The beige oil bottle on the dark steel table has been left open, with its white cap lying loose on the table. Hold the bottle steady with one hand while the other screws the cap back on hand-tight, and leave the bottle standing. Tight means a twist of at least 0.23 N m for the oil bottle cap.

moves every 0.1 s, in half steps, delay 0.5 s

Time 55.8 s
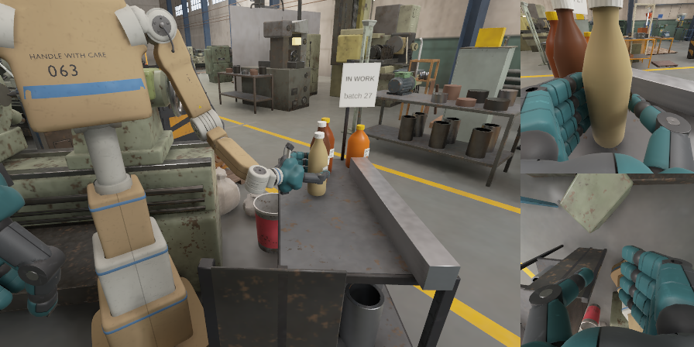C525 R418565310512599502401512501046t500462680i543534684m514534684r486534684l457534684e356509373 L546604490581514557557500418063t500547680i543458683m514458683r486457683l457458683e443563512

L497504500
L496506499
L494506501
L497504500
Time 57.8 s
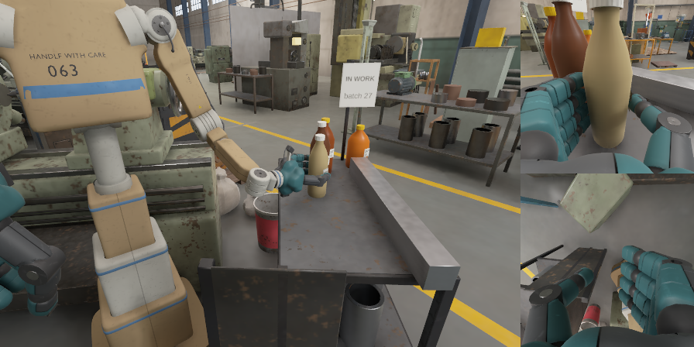C525 R418565310512599502401512501046t500462680i543534684m514534684r486534684l457534684e357509373 L546606490581514557557500418067t500549680i543456683m514456683r486456683l457456683e443563511

hold
hold
L494494498
L483492492
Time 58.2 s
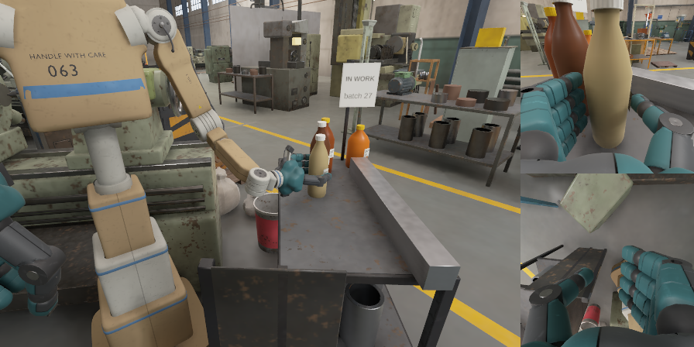C525 R418565310512599502401512501046t500462680i543534684m514534684r486534684l457534684e357509373 L546606490581514557557500418086t500557680i543445683m514445683r486445683l457445683e443563511

L472488484
L459482474
L451480468
L447478467
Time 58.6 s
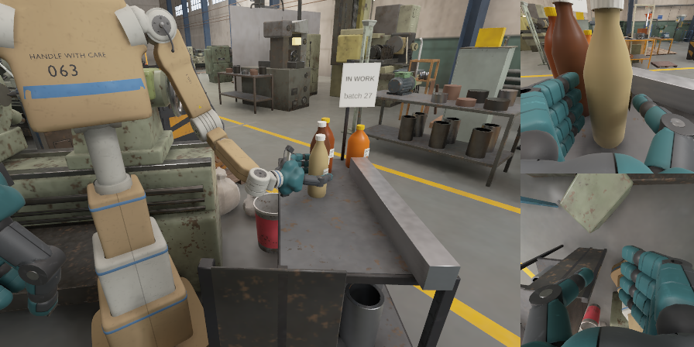C525 R418565310512599502401512501046t500462680i543534684m514534684r486534684l457534684e357509373 L546606489581514557557500418089t500558680i543444683m514444683r486444683l457444683e443563511

L447478464
L448480466
L451480468
L459482474
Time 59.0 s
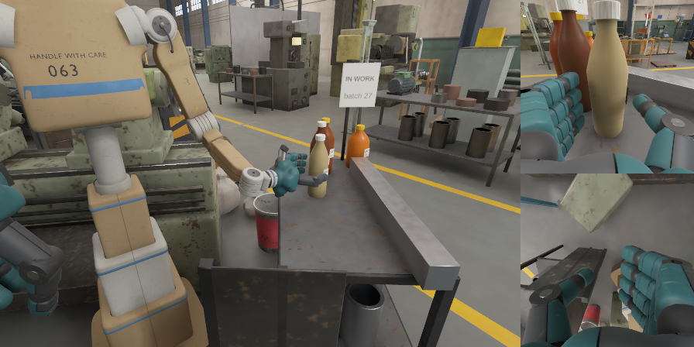C525 R418565310512599502401512501046t500462680i543534684m514534684r486534684l457534684e357509373 L537603483581514556557500418089t500559680i543444683m514444683r486444683l457444683e438565510

L469486481
L483492492
L493496500
hold
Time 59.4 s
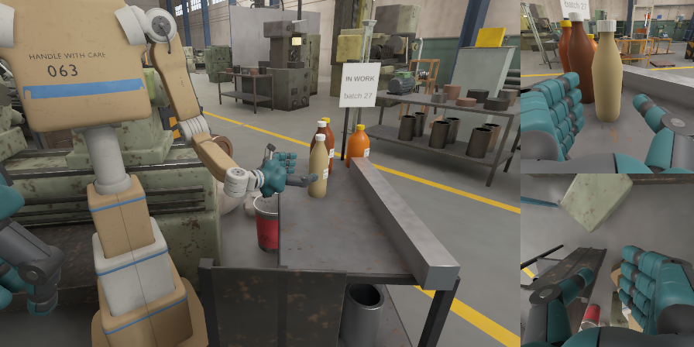C525 R418565310512599502401512501046t500462680i543534684m514534684r486534684l457534684e357509373 L528599477581514557557500418089t500559680i543444683m514444683r486444683l457444683e429567506

hold
hold
hold
hold
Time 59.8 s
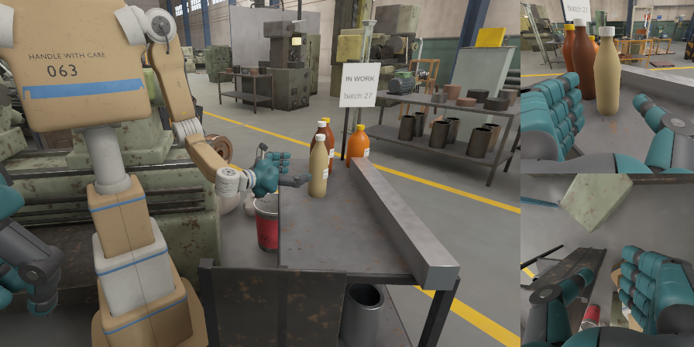C525 R418565310512599502401512501046t500462680i543534684m514534684r486534684l457534684e357509373 L524598474581514557557500418089t500559680i543444683m514444683r486444683l457444683e426568505

hold
L497496500
hold
hold
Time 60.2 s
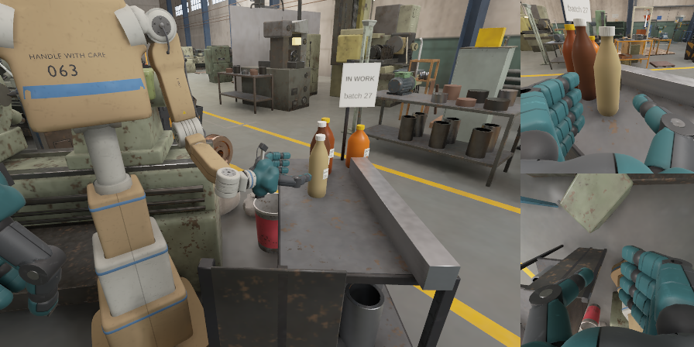C525 R418565310512599502401512501046t500462680i543534684m514534684r486534684l457534684e357509373 L524598474581514557557500418089t500559680i543444683m514444683r486444683l457444683e426568505

hold
hold
hold
hold
